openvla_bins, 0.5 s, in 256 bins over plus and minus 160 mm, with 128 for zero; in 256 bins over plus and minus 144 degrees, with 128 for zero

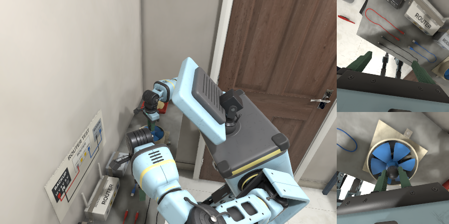R -103 91 1326, -4 81 58, -54 -51 67, 30. L -100 259 811, -5 82 57, -20 -57 80, 110. Base. Camera 946, 5 -82 -57

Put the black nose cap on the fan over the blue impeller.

128 129 129 128 128 127 45 128 128 128 128 128 128 255 128 128 128
